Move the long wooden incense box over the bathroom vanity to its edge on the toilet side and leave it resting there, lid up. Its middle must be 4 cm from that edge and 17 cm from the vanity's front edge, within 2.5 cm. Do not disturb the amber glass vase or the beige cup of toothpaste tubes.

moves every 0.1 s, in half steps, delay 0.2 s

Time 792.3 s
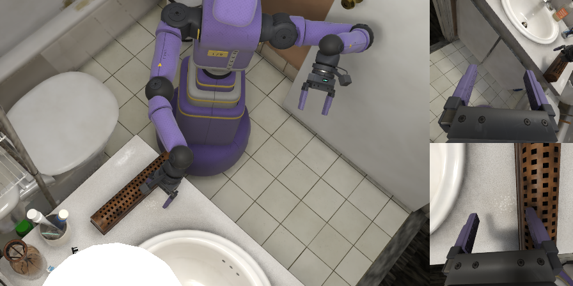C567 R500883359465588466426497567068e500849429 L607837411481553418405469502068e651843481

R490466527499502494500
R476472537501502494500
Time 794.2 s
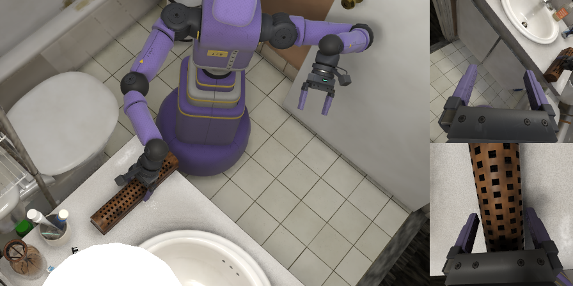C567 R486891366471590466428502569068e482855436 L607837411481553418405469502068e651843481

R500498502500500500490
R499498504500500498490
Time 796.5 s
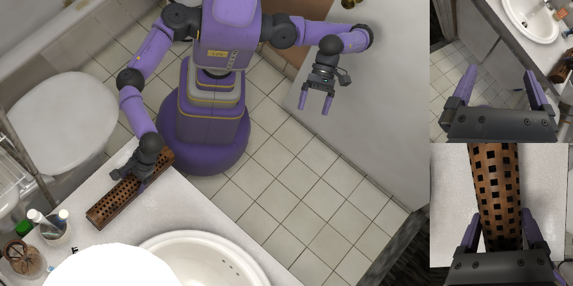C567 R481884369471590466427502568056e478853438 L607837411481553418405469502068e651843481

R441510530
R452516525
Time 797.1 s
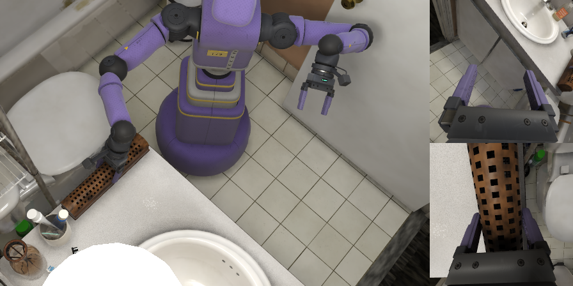C567 R463889377472590466425501566056e466855448 L607837411481553418405470502068e651843481

R501500504
hold
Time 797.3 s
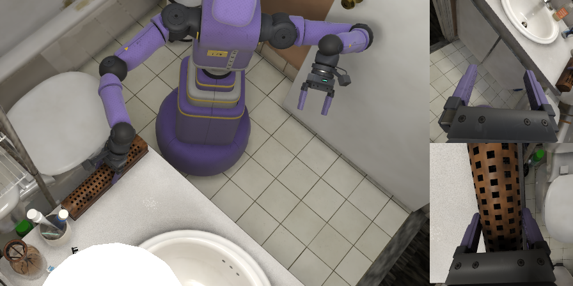C567 R463891377471590467425501566056e466856448 L607837411481553418405470502068e651843481

hold
R502502502500500500512
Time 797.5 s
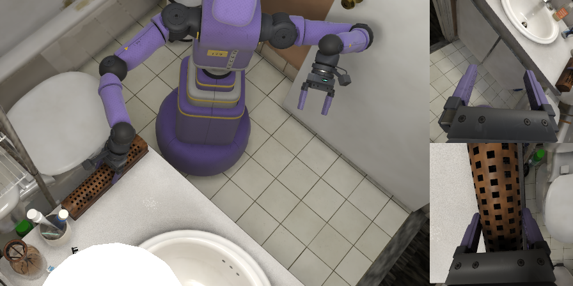C567 R463891377472590466425501566056e466856448 L607837411481553418405470502068e651843481

hold
hold
hold
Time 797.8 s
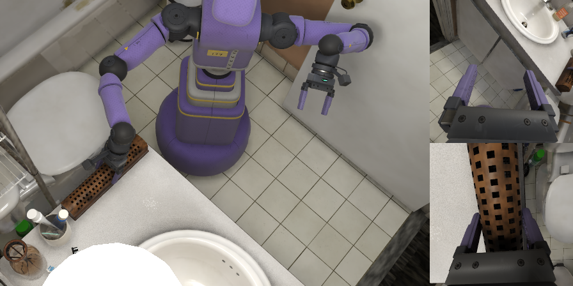C567 R463891377472590466425501566061e466856448 L607837411481553418405470502068e651843481

R501494504
R503486507
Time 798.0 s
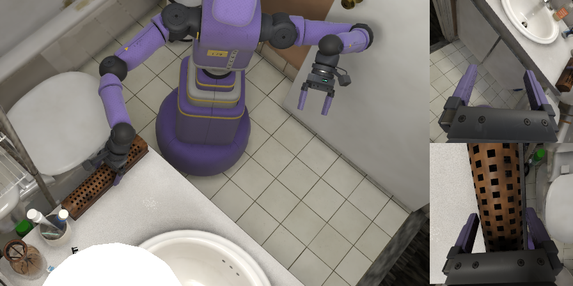C567 R463892377472590466425501566068e466856448 L607837411481553418405470502068e651843481

R506474511
R512460518
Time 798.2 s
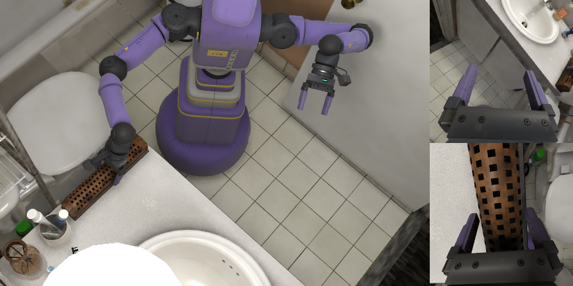C567 R463891377472590466425501566068e466856448 L607837411481553418405470502068e651843481

R517448523498500502500
R519438525493500507500
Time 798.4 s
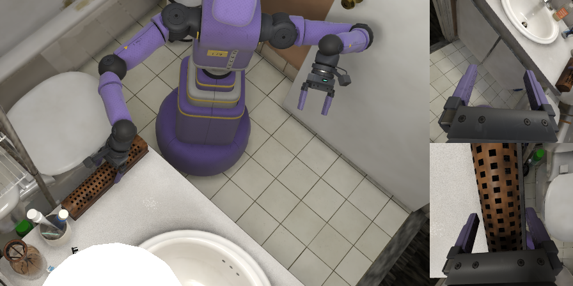C567 R464888379472590466425501566068e465855449 L607837411481553418405470502068e651843481

R519432525488500512500
R519430523484500516500
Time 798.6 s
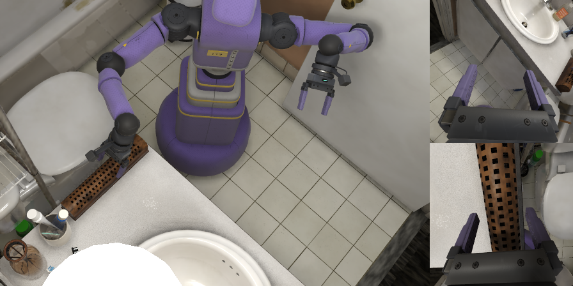C567 R466881381471589465425501566068e464853450 L607837411481553418405470502068e651843481

R517440521484500514500
R510458516488500510500
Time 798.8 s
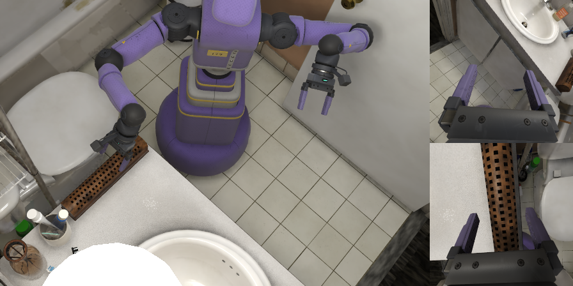C567 R468874383466585460425501566068e463851451 L607837411481553418405470502068e651843481

R505476509493500505500
R501490504
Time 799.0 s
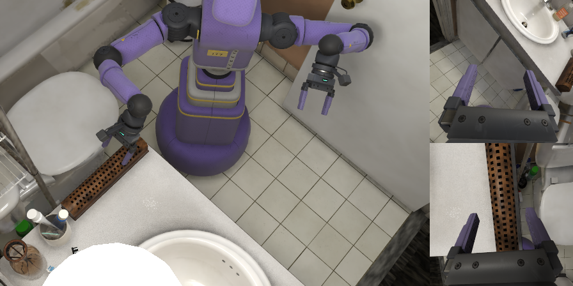C567 R470868385462581455425501566068e462850452 L607837411481553418405470502068e651843481

hold
hold
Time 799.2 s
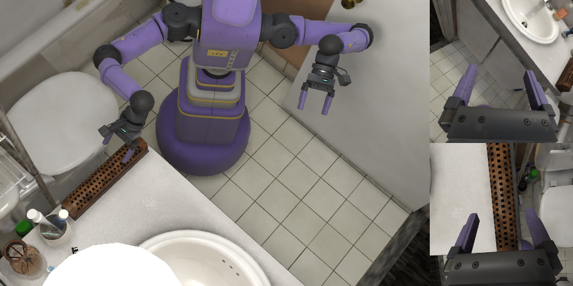C567 R471866386461579454425501566068e462849453 L607837411481553418405470502068e651843481

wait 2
R502498502
R502498500
hold
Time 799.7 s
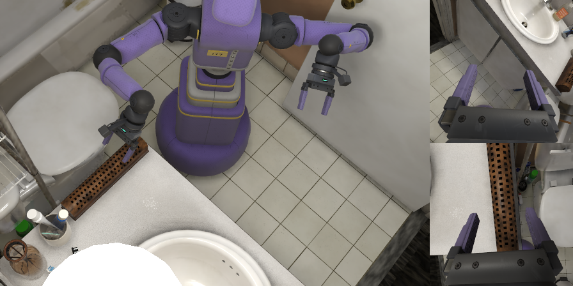C567 R471866386461579454425501566068e462849453 L607837411481553418405470502068e651843481

hold
hold
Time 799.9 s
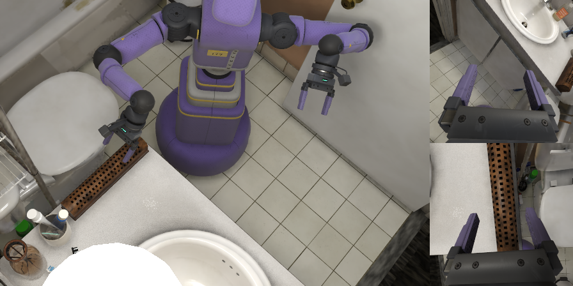C567 R471866386461579454425501566068e462849452 L607837411481553418405470502068e651843481

hold
hold
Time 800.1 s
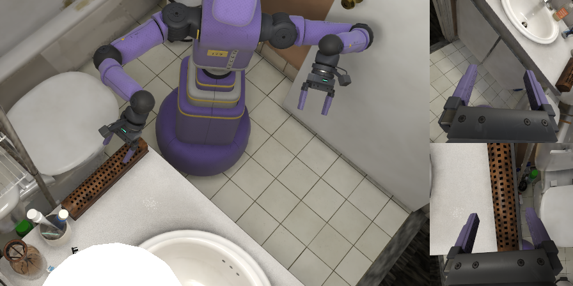C567 R471866386461579454425501566068e462849452 L607837411481553418405470502068e651843481

hold
hold
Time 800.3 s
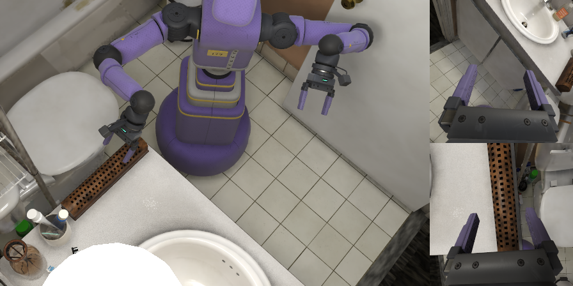C567 R471866386461579454425501566068e462849452 L607837411481553418405470502068e651843481

hold
hold
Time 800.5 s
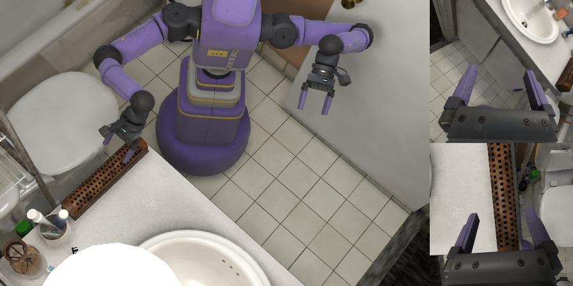C567 R471866386461579454425501566068e462849452 L607837411481553418405470502068e651843481

hold
hold
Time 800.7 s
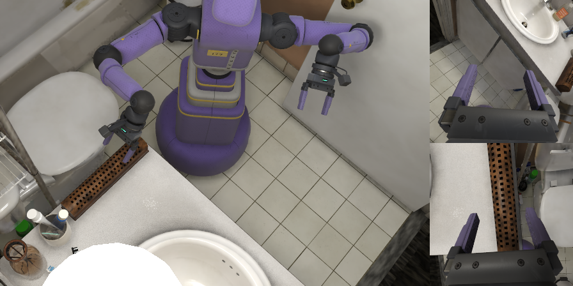C567 R471866386461579454425501566068e462849452 L607837411481553418405470502068e651843481

done
